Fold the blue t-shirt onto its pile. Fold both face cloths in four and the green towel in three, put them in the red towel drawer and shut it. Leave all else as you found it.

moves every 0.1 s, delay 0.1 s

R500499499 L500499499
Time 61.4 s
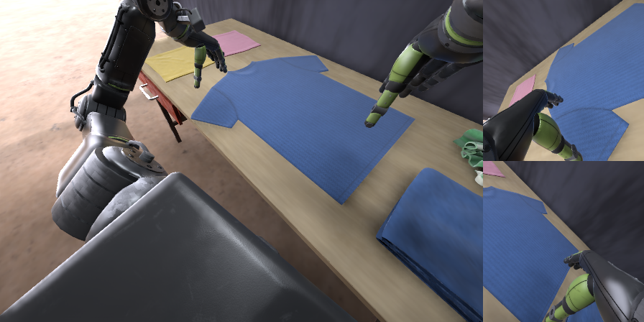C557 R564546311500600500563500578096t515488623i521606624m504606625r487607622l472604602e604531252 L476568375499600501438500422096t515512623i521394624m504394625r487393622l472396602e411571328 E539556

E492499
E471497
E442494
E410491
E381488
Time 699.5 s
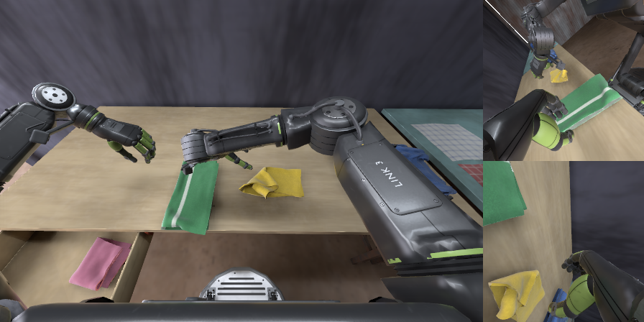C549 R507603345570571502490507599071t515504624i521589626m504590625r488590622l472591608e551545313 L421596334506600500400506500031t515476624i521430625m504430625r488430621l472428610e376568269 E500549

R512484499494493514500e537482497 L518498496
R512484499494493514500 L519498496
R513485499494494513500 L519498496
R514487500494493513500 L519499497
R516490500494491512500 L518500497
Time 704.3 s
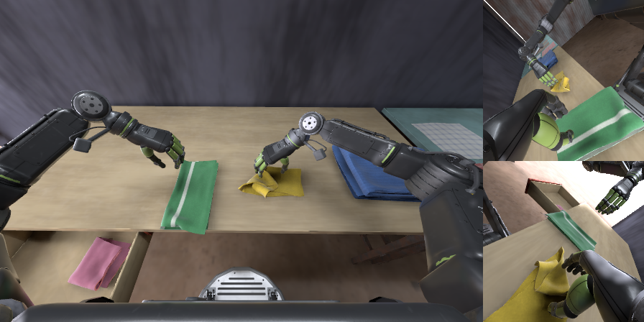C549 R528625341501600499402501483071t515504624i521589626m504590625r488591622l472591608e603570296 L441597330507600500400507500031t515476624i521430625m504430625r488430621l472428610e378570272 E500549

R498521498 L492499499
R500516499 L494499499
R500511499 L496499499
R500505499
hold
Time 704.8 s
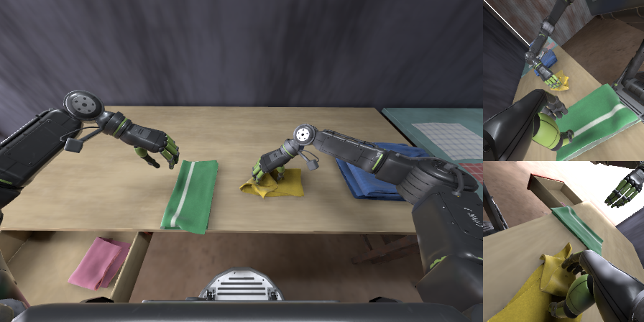C549 R527633341501600499402501483071t515504624i521589626m504590625r488591622l472591608e601574296 L438597330507600500400507500031t515476624i521430625m504430625r488430621l472428610e377570271 E500549

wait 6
Rt500506500i500496500m500495500r500496500l500491501
hold
Rt500506500i500496500m500495500r500496500l500492501
Rt500505500i500496500m500495500r500495500l500493500
Rt500505500i500496500m500495500l500494500
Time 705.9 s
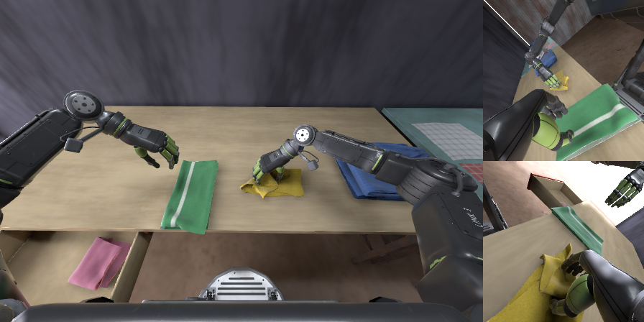C549 R528633341501600499402501483059t515510624i521585626m504584625r488585622l472580609e601574296 L438597330506600500400506500031t515476624i521430625m504430625r488430621l472428610e377570271 E500549

Rt500504500i500496500m500495500r500495500l500494500
Rt500504500i500496500m500495500r500495500l500494500
Rt500504500i500495500m500495500r500495500l501494500
Rt500504500i500495500m500495500r500495500l501494500
Rt500504500i500495500m500495500r500495500l500495500
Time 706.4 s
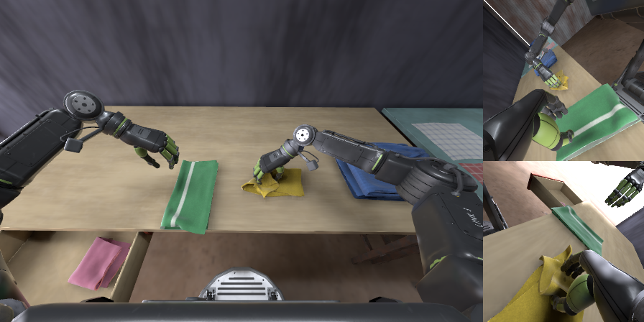C549 R528633341501600499402501483047t515516624i521580626m504578625r488578622l472571609e601574296 L438597330506600500400506500031t515476624i521430625m504430625r488430621l472428610e377570271 E500549

Rt500504500i500495500m500495500r500495500l500495500
Rt500504500i500494500m500495500r500494500l500495500
Rt500504500i500494500m500495500r500494500l500495500
Rt500504500i500494500m500495500r500494500l500495500
Rt500504500i500494500m500494500r500494500l500495500
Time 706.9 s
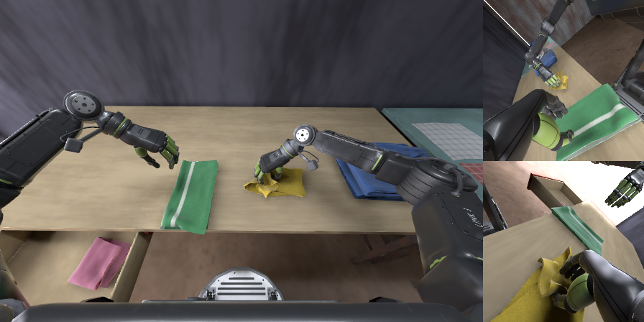C549 R528633341501600499402501483034t515522624i521572626m504570626r488569622l472563609e601574296 L438597330506600500400506500031t515476624i521430625m504430625r488430621l472428610e377570271 E500549

Rt500504500i500493500m500494500r500494500l500495500
Rt500505500i500493500m500494500r500494500l500495500
Rt500505500i500493500m500494500r500494500l500495500
Rt500505500i500493499m500494499r500494500l500495500
Rt500505500i500492499m500494499r500494499l500495500
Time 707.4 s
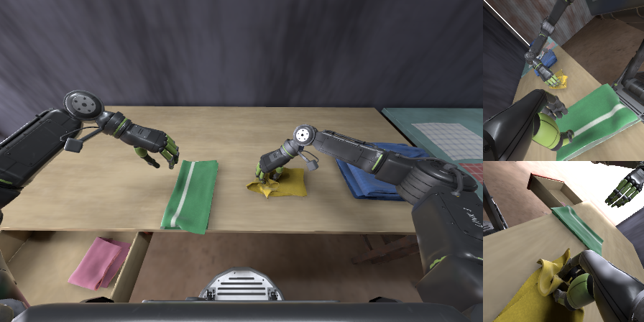C549 R528633341501600499402501483018t516528625i521562626m504561626r488559622l472554609e601574296 L438597330506600500400506500031t515476624i521430625m504430625r488430621l472428610e377570271 E500549

Rt499505500i500493500m500494500r500494499l500495500
Rt499506500i500494500m500495500r500494500
Rt500507500i500493500m500495500
Rt500508499i500492498m500494499r500495500l501499500
Rt500505499i500491498m500493499r500494499
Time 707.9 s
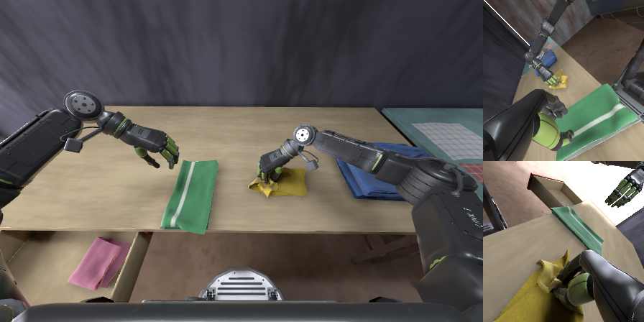C549 R527632341501600499402501483009t515531626i521555627m504555626r488552622l472550609e601574296 L438597330506600500400506500031t515476624i521430625m504430625r488430621l472428610e377570271 E500549

Rm500493499
R501500499i500497499m500493499
Rt501521494i499491497m501495497r500499500
Rt502534488i498485494m501493495
Rt504543481i497481491m501490494
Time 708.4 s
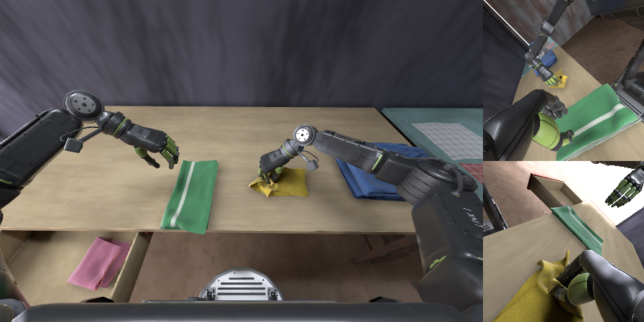C549 R528633341501600500402501483006t516530626i521550626m504551626r487547622l473549609e601574296 L438597330506600500400506500031t515476624i521430625m504430625r488430621l472428610e377570271 E500549

hold
Rt504541481
Rt504541481i497480490
Ri496479490m503489494
Rt504541481
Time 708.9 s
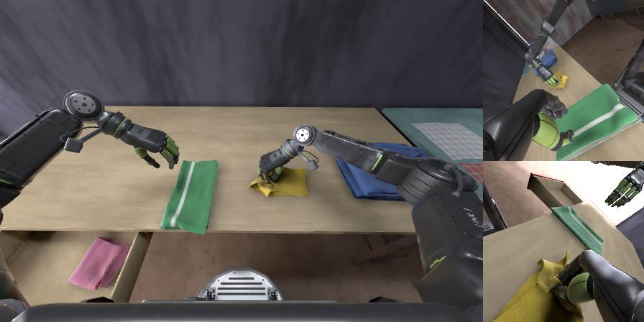C549 R528633341501600499402501483004t516533626i521552626m503552626r487548622l473549609e601574296 L438597330506600500400506500031t515476624i521430625m504430625r488430621l472428610e377570271 E500549

hold
hold
hold
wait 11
R499497499501502500500
R497493499501504499500
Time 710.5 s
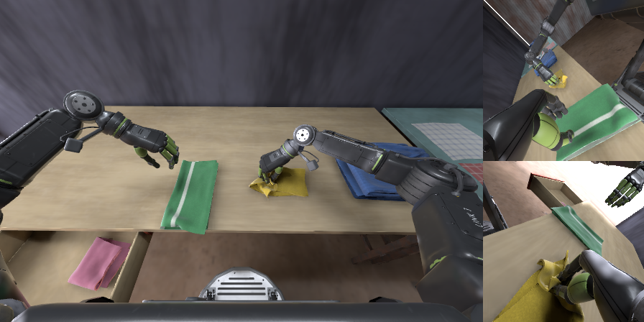C549 R527632341501600500401501484004t517533626i522551626m507552626r487547622l473549609e601574296 L438597330506600500400506500031t515476624i521430625m504430625r488430621l472428610e377570271 E500549

R495489499500506498500
R492486500501508497500
R490483500501509496500
R490482500501511496500
R490485501501512496500e497485506
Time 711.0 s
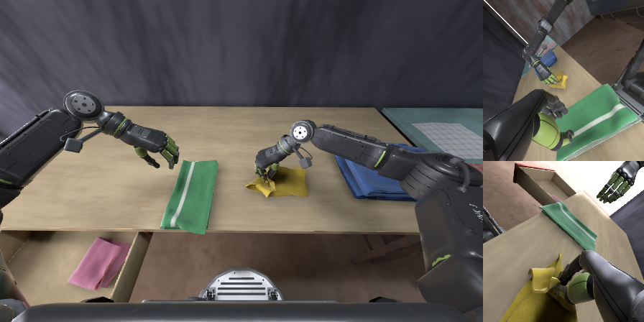C549 R523625341507600500400507500004t516533626i522551626m507552626r487547622l473549609e601569297 L438597330506600500400506500031t515476624i521430625m504430625r488430621l472428610e377570271 E500549

R490489501500512496500
R490492501500512496500
R491494501500512496500
R491496500500512496500
R491495501500513496500
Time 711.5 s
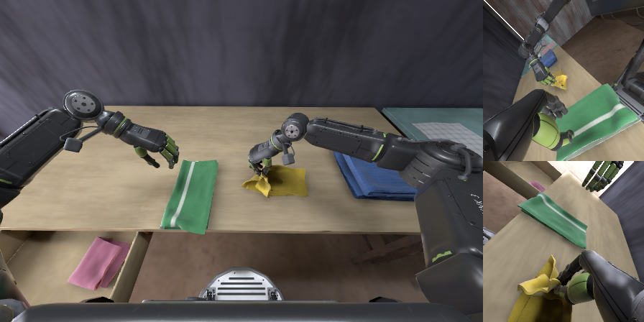C549 R518621342514599498404515522004t515533626i522551626m507552626r487547622l473549609e598563301 L438597330506600500400506500031t515476624i521430625m504430625r488430621l472428610e377570271 E500549

R491495501500512496500
R491496500500512496500t505541481
R491496500500512496500
R491496501500512496500
R492495501501512496500
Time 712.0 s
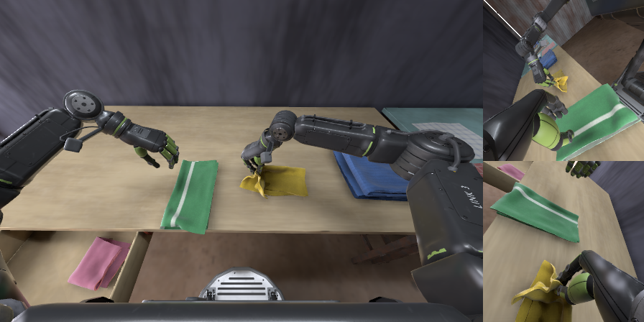C549 R513619343521598493413522544004t513533626i522550626m507552626r487547622l473549609e592560305 L438597330506600500400506500031t515476624i521430625m504430625r488430621l472428610e377570271 E500549

R492495501501513496500
R491496501500512496500
R491496502500512496500
R492497502499512497500e484494507
R493499501499512498500e485495506
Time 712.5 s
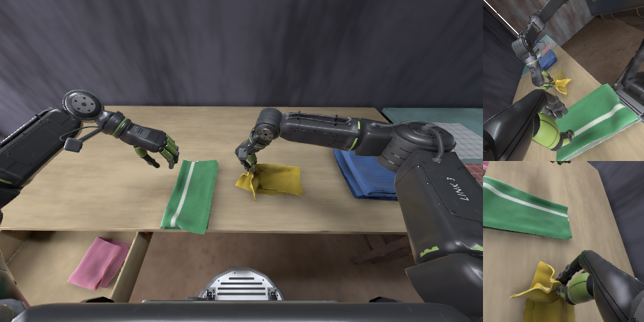C549 R508618344525596487427528563003t512533626i522550626m507552626r487547622l473549609e584557309 L438597330506600500400506500031t515476624i521430625m504430625r488430621l472428610e377570271 E500549

R494501502499513498500e487497505
R494502503498513498500 Le500499501
R494502502498512499500
R494502503498512499500
R494504503498513499500 L502500499
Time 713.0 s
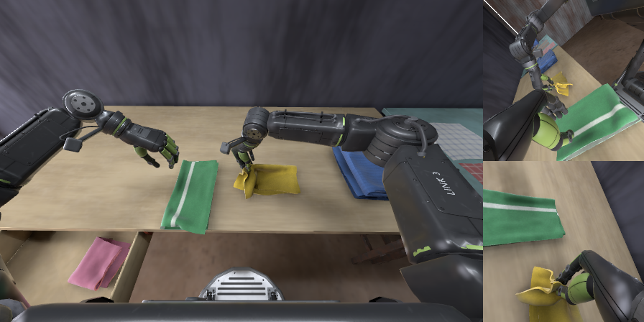C549 R504619345524595477445532577003t511533625i522549625m507553626r487547622l473549609e577556311 L438597330507600500400507500031t515476624i521430625m504430625r488430621l472428610e377569271 E500549

R494503503498513499500
R494502503498512499500
R494502502499512499500
R495502502499511499500
R496502502499509499500
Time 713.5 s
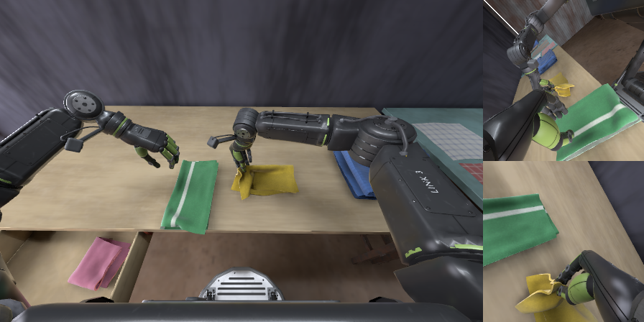C549 R500621347519593468466536587003t510533625i522549625m507553626r487547622l473549609e570557312 L439597330507600500400507500031t515476624i521430625m504430625r488430621l472428610e377569271 E500549

R498501501499507500500
R498500500499505500500
hold
hold
hold
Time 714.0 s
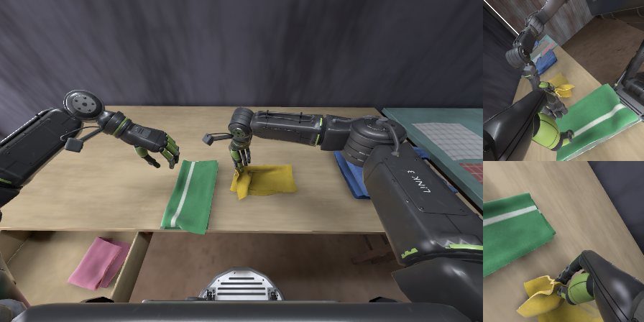C549 R499622348517593466471537588003t510533625i522549625m507553626r487547622l473549609e568558313 L439597330507600500400507500031t515476624i521430625m504430625r488430621l472428610e377569271 E500549

hold
hold
R502499499
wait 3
R501500501499502500500
R500501502499503499500
R498502503498505499500
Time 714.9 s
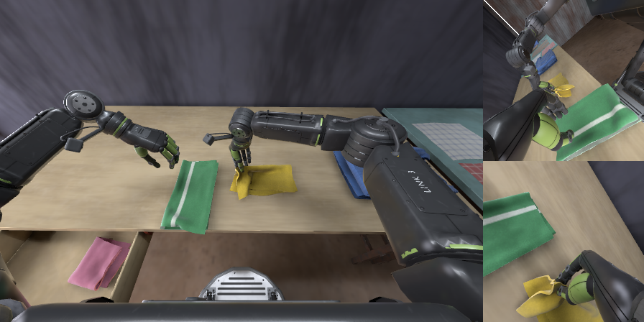C549 R499622348517592465473538589003t510533625i522549625m507553626r487547622l473549609e567558313 L439597330507600500400507500031t515476624i521430625m504430625r488430621l472428610e377569271 E500549

R496503505498506499500
R495504507497507498500
R495505508497508497500
R496505508497509498500
R496505508497509498500
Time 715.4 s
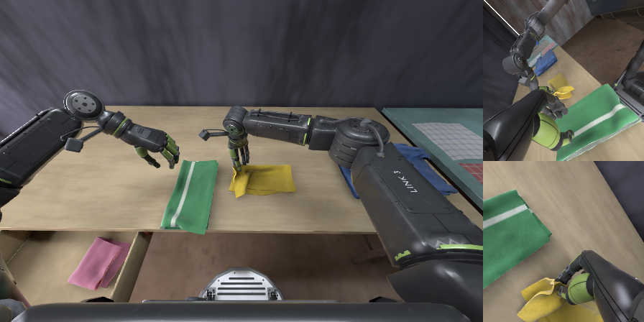C549 R496625352514589458488544589003t509534625i522549625m507553627r487547622l473549609e559560314 L439597330507600500400507500031t515476624i521430625m504430625r488430621l472428610e377569271 E500549

R495506508497509498500
R494506509498508498500
R495506509498506499500
R495506509499505500500
R495505509499504501500
